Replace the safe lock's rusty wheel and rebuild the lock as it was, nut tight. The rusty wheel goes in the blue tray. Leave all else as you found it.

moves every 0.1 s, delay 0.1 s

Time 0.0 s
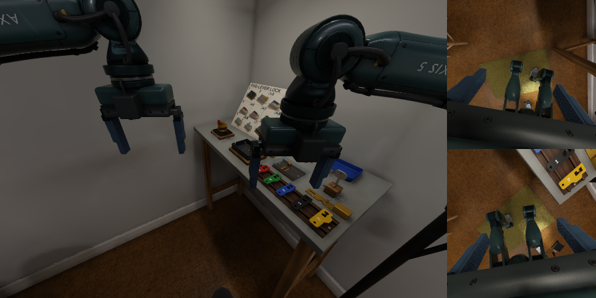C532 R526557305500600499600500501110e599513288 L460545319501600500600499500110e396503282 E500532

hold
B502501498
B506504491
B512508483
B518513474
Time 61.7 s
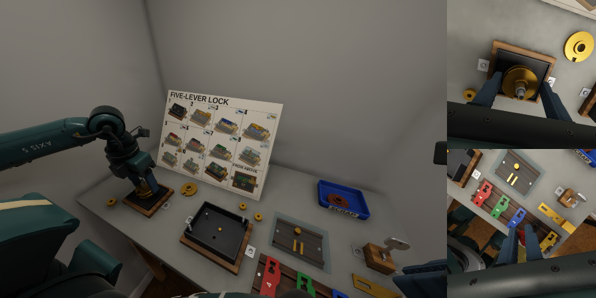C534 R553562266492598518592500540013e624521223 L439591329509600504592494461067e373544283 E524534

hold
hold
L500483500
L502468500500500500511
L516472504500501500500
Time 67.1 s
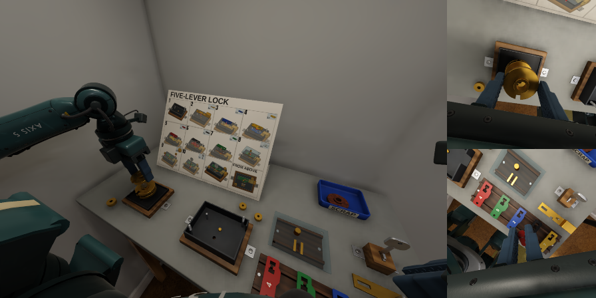C534 R553562266492598518592500540013e624521223 L439580329510599503589493455055e374544286 E524534

L500513500
L500510500
L500509500
L500511500
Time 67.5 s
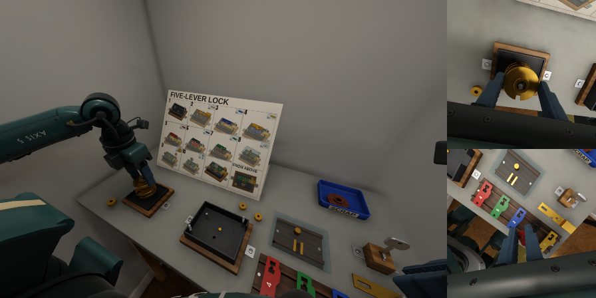C534 R553562266492598518592500540013e624521223 L439584329509600503589493455055e374544285 E524534

L502509500
L502506500500500500500
hold
hold
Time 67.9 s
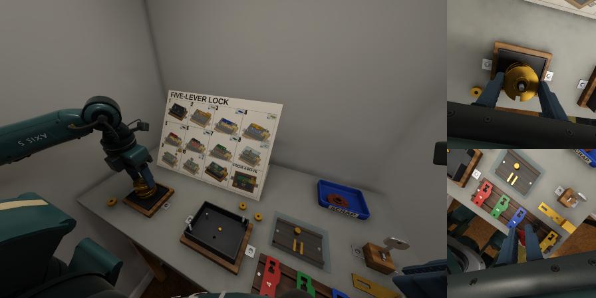C534 R553562266492598518592500540013e624521223 L439586329509600504589494455055e373544284 E524534

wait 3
L501503500500500499500
L500500500502500499500
L500499500505499498500e496504491
L500499500508499497500
L500499500510498496500
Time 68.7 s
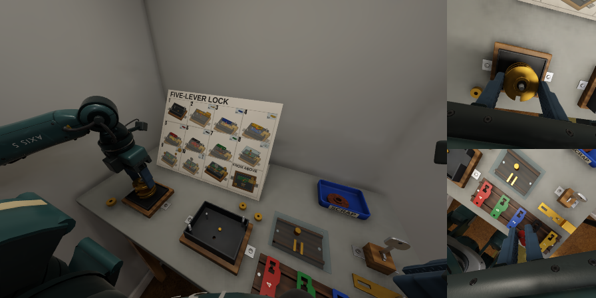C534 R553562266492598518592500540013e624521223 L439585329510599507589494455055e373544282 E524534

L500498500512498495500
L500499500511499495500
Re501500500 L500499499508499496500e497506481
hold
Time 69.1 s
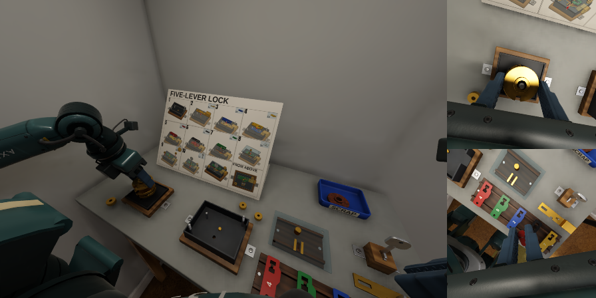C534 R553561266492598518592500540013e623520223 L439585329517596523590495456055e370545272 E524534

L500500500
hold
hold
L500503500
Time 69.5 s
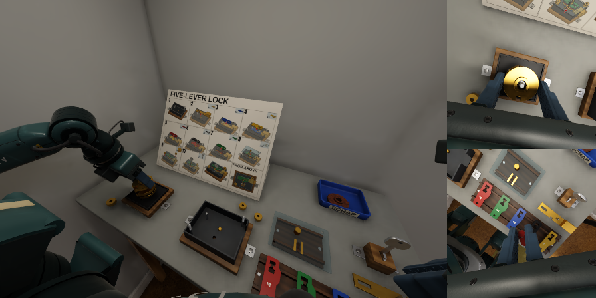C534 R553562266492598518592500540013e624521223 L439585329518595526590495457055e370547269 E524534

L500507500
L500505500501500500500
L500502500501500500512
hold
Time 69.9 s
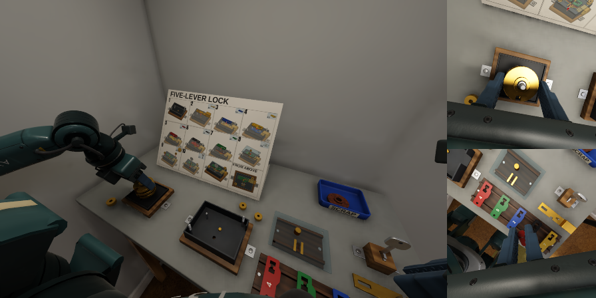C534 R553562266492598518592500540013e624521223 L439587329518595527590495457055e370546269 E524534

hold
hold
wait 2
L499490498493500504500
L497479497488498507481
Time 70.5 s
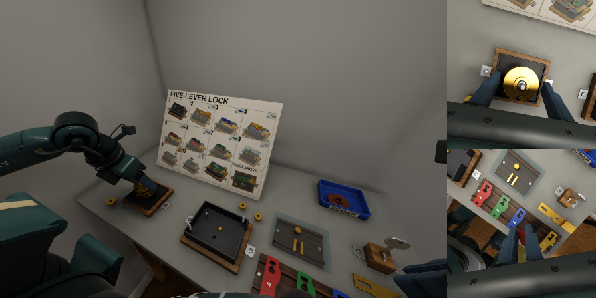C534 R553562266492598518592500540013e624521223 L439587329518595527590495457067e370546269 E524534

L497478498487486507500
L496484497488473505500
L491492497492463503500
L484498497495458501500
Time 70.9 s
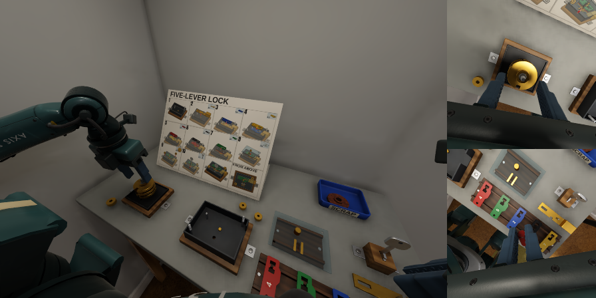C534 R553562266492598518592500540013e623521223 L437579328506599511597497477049e373544282 E524534

L481502496497455500500
L480504496497455500500
Re501500500 L480504496497455500500e496503487
L480504497498455499500e496504486
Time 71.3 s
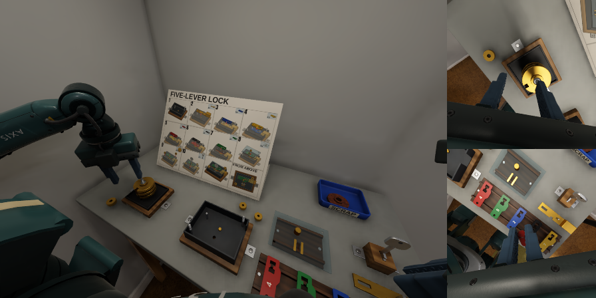C534 R553562266492598518592500540013e624521223 L430579326499600506591499540048e372544279 E524534

L481504497499456499500e496503484
L481504496499456499500e496502483
L481503496499456498500e497501482
L481504496499455498500e497501482
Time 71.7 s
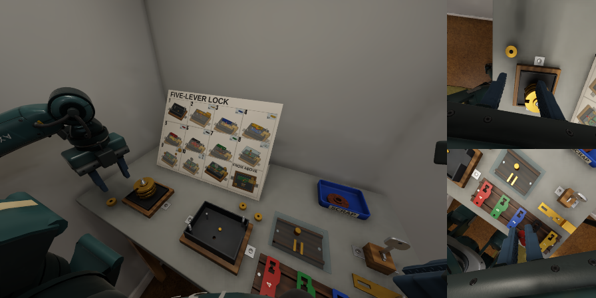C534 R553562266492598518592500540013e624521223 L421581325498600502547499588048e370545273 E524534

L482506497499455498500e498500483
L484509498499456499500e498500484
L489516498500458499500e499499485
L495522499501461500500e499499488
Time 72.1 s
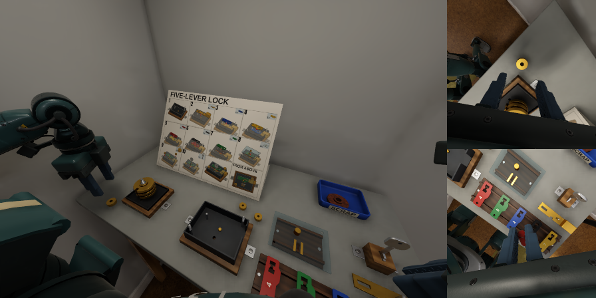C534 R553562266492598518592500540013e624521223 L413584324500600499482501598048e369546265 E524534

L498520499500469500500
L500515500500479500500
L500509500500489500500
hold
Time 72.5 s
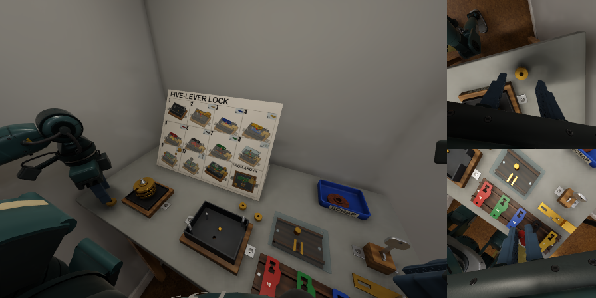C534 R553562266492598518592500540013e624521223 L412592323501600499439501579048e369545262 E524534

hold
hold
L500511500500500500492
L500522500
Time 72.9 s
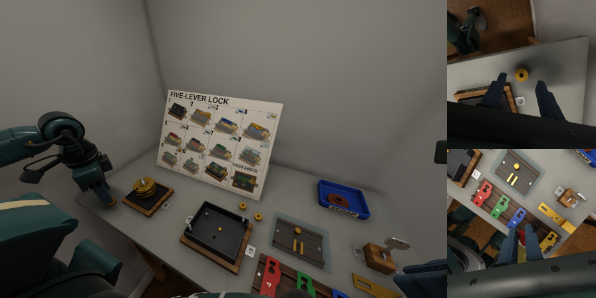C534 R553562266492598518592500540013e624521223 L412593323501600499437501577048e369544262 E524534

L500522500
L500514500
L500507500
hold
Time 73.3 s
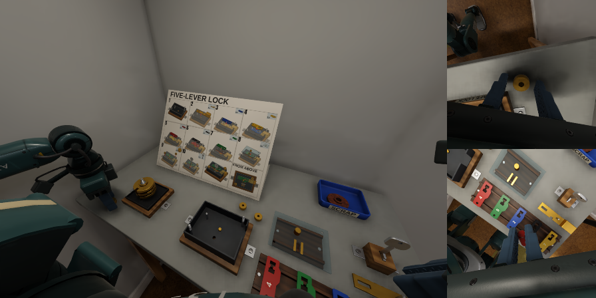C534 R553562266492598518592500540013e624521223 L412601323501600499437501577041e369544261 E524534

hold
L500500500500500500460
hold
hold
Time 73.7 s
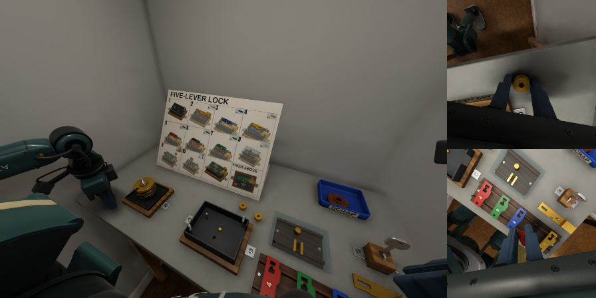C534 R553562266492598518592500540013e624521223 L412602323501600499437501577027e369543261 E524534

hold
hold
hold
L500492500
L500483500500498500500e499503499
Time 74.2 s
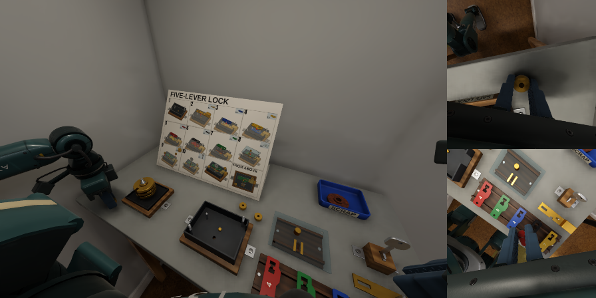C534 R553562266492598518592500540013e624521223 L412601323501600499437501577023e369543261 E524534

L500471500500489500500e500506502
L500462500500478500500
L503459501500468500500
Re500500500 L506461501500461501500e501492513
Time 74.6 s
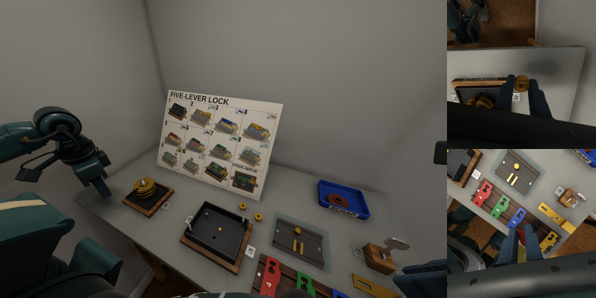C534 R553562266492598518592500540013e624521223 L412588323501600500421501561023e369545262 E524534

L511474502500457501500
L516488503499455500500
L519495504500454500500
L519497505500453500500
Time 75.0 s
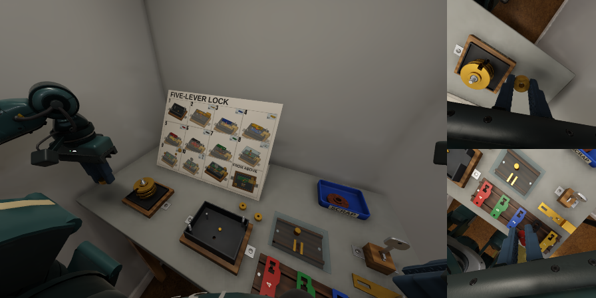C534 R553562266492598518592500540013e624521223 L417578324501600499400501501023e370542268 E524534

L519498504500453500500
L519498504500454500500
L520498504500454500500
L520498504500454500500
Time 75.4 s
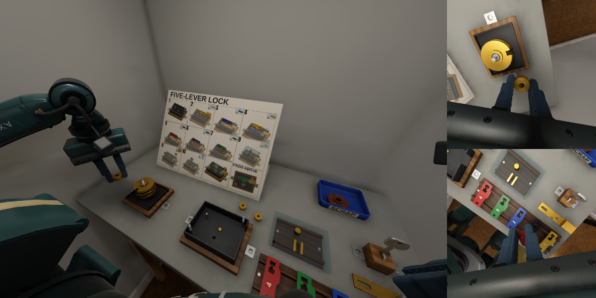C534 R553562266492598518592500540013e624521223 L426577326500600499422500437023e371541276 E524534

L519498504500454500500
L519498504500454500500
L518499504500454500500
L517501504500456500500
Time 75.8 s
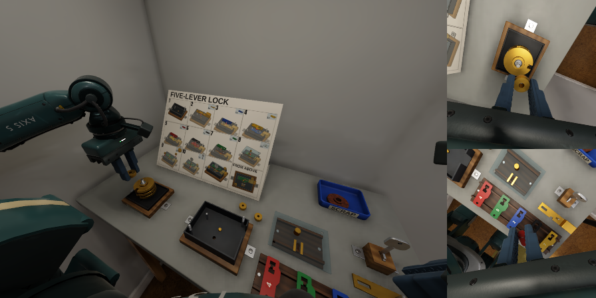C534 R553562266492598518592500540013e624521223 L434576328501600499479499402023e374541285 E524534

L511506503500466500500
L504511501500477500500
L501509500500488500500
L500503500
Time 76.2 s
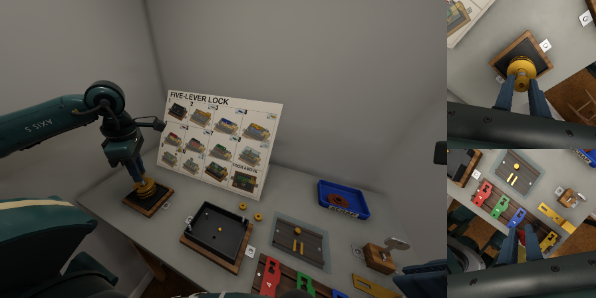C534 R553562266492598518591500540013e624521223 L438579328501600499524499403023e376542290 E524534

L500500500
hold
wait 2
L500503500
L500506500
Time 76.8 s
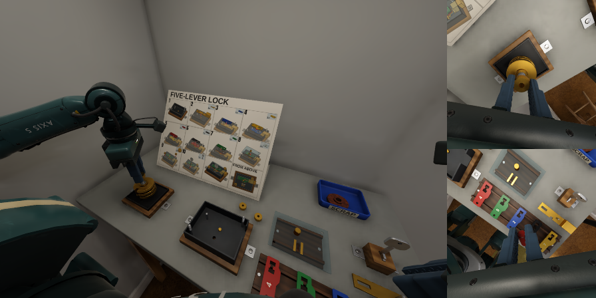C534 R553562266492598518592500540013e624521223 L438580328501600499525499403023e376542290 E524534

L500508500
L500509500
hold
hold
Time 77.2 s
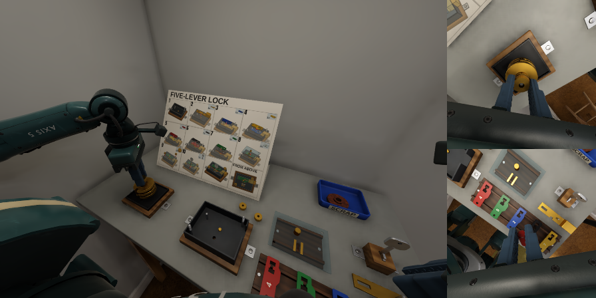C534 R553562266492598518592500540013e624521223 L438583328501600499525499403023e376542289 E524534

hold
L500501500501510500500
L500501500501523500500
L500501500500536500500
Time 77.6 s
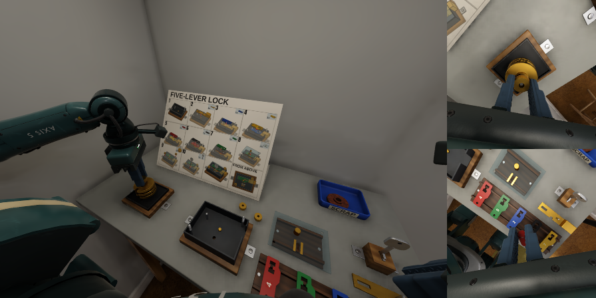C534 R553562266492598518592500540013e624521223 L438583328501600500515499401023e375542289 E524534

L500501500500545500500
L500501500500550500500
L500501500500552500500
L500501500500553500500
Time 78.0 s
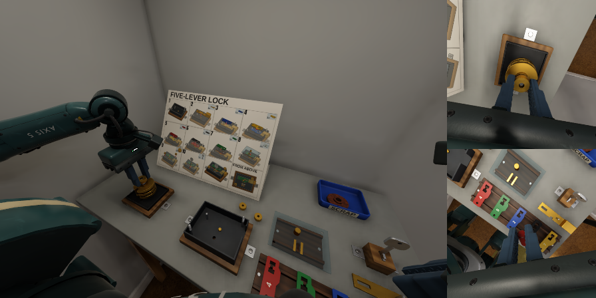C534 R553562266492598518592500540013e624521223 L438583328501600499450500413023e375542289 E524534

L500501500500553500500e499502500
L500501500500553500500
L500501500500553500500
L500501500500553500500
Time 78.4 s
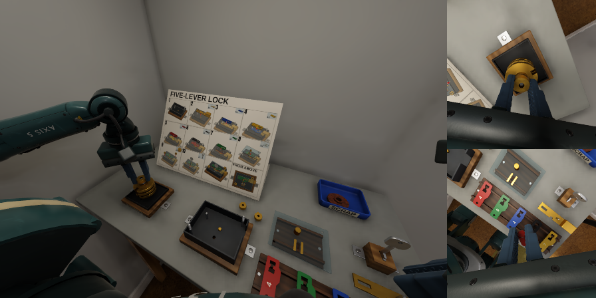C534 R553562266492598518592500540013e624521223 L438583328501600500403500475023e375542289 E524534

L500501500500553500500
L500501500500553500500
L499501500500553500500
L499501500500553500500
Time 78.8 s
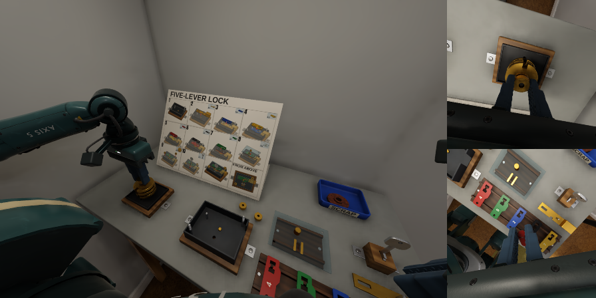C534 R553562266492598518592500540013e624521223 L438583328501600500414501551023e375542289 E524534

L499501500500553500500
L500501500500553500500
L500501500500553500500
Re501500500 L499501500500553500500e500503500
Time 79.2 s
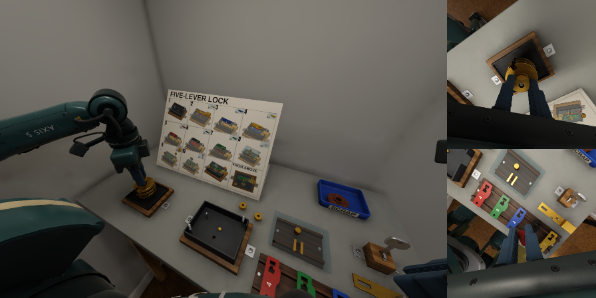C534 R553562266492598518592500540013e624521223 L438583328501600500475500597023e375541289 E524534

L499501500500553500500
L499501500500553500500
L499501500500553500500
L499501500500553500500
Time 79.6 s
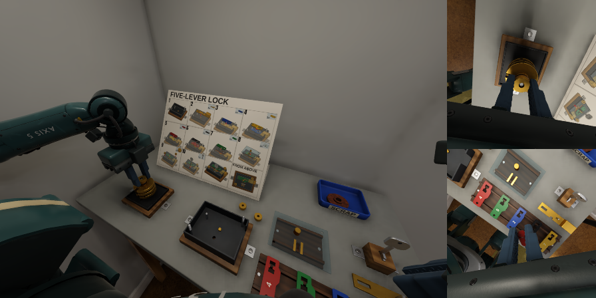C534 R553562266492598518592500540013e624521223 L438583328501600500552500586023e375542289 E524534

L499501500500552500500
L500501500500552500500
L500501500500553500500
L499501500500553500500
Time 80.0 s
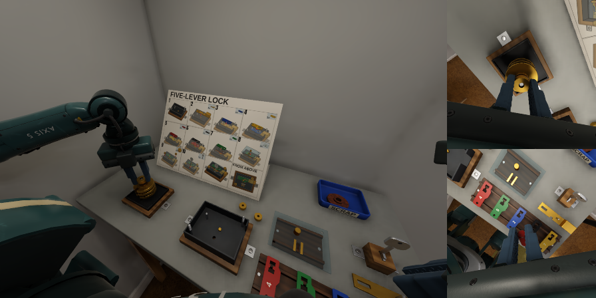C534 R553562266492598518592500540013e624521223 L438583328501600500597499524023e375542289 E524534

L499501500500553500500
L499501500500551500500
L500501500500547500500
L500501500500538500500
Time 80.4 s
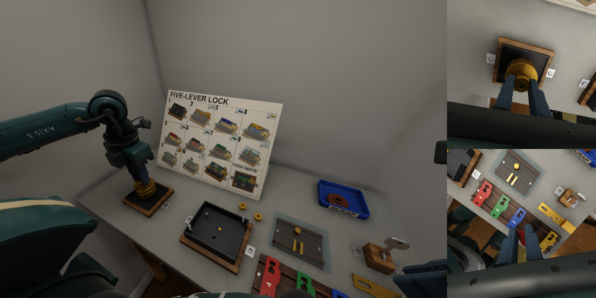C534 R553562266492598518592500540013e624521223 L438583328501600499587499450023e375542288 E524534

L500501500500526500510
L500501500500514500500
hold
hold
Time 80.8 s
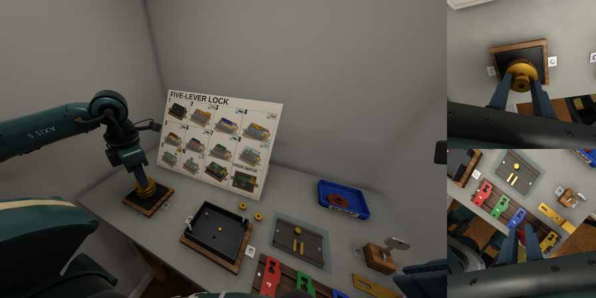C534 R553562266492598518592500540013e624521223 L438584328501600499565499424033e375542289 E524534

L500500500500498500500
L500500500500489500500
L500500500500478500500
L500500500500465500500
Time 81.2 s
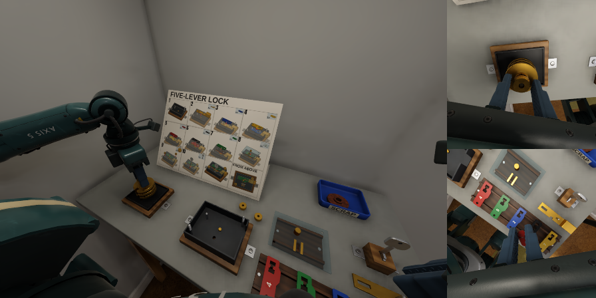C534 R553562266492598518592500540013e624521223 L438584328501600499574499432033e375542289 E524534

L500500500500455500500
L500500501500450500500
L500500500500448500500
L500500500500447500500e499503501
